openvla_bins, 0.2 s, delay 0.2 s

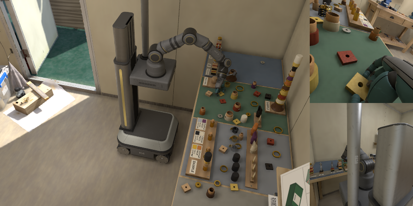R 448 -56 1943, 25 86 45, -74 47 -48, 22, tips 13 15 90, 14 63 91, 5 36 62. Base. Camera 1318, 1 -71 -70

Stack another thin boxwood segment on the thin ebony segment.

128 128 128 128 128 128 57 127 130 128 128 127 127 128 128 127 128 128 128
